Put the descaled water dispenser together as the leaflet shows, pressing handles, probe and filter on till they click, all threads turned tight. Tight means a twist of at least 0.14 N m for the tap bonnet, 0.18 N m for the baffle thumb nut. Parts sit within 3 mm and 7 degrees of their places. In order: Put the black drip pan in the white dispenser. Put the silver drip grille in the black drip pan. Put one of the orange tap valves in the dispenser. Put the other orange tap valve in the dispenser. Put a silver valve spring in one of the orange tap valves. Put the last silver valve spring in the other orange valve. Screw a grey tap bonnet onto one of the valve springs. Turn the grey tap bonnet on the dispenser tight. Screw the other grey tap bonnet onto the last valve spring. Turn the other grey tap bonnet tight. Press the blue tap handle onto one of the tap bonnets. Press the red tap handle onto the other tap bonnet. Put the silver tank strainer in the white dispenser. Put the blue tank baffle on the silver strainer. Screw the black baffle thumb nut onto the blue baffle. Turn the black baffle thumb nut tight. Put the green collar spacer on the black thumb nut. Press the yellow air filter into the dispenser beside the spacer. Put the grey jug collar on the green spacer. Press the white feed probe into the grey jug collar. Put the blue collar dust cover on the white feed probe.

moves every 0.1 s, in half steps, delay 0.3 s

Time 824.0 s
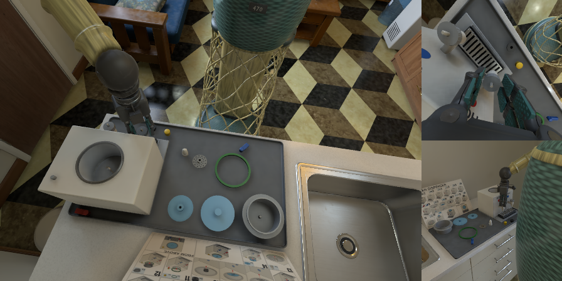C562 R454640331499600493589504545038e388523416

R502500502
R502500502502508500500
R502500500502544498500
R502500500502582496500
R502500500502598494500e502500496
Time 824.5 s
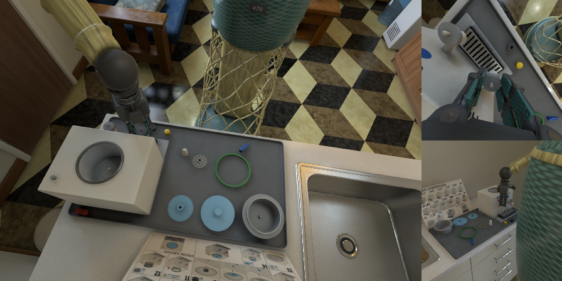C562 R454640331499600493589504545031e388522416

R502500500502602494500
R502500500500602494500
R502500500498602494500
R502500500498602494500
R502500500498604494500
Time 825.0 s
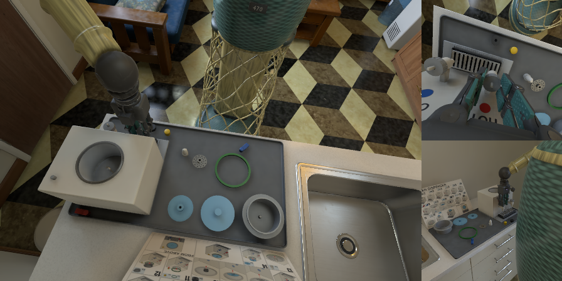C562 R454640331499600496595500468032e390521415

R502500500498604494500
R502500500500602496500
R502500500500602496500
R504500500498602496500
R502500500498602496500
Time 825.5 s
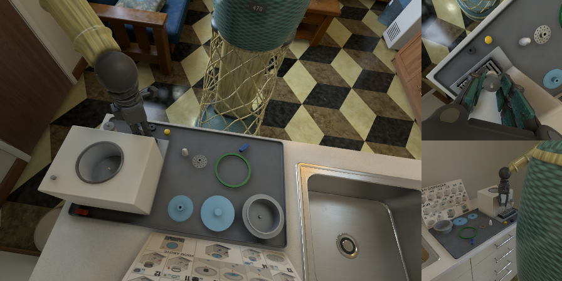C562 R454640331499600495527496404031e391517413

R502500500498602494500
R502500500498602494500
R502500500500602496500
R502500500500602496500
R502500500500604494500
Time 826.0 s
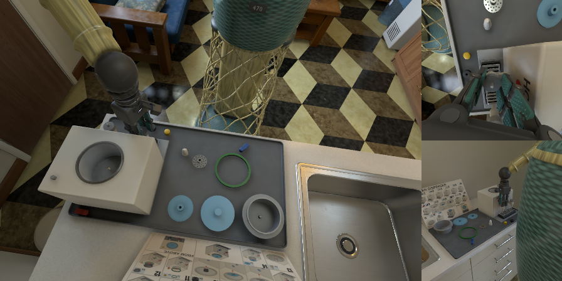C562 R454640331499600495436496423031e394513412

R502500500500604494500
R502500500500602494500
R502500500500602494500
R502500500500602494500
R502500500500602496500e516482494
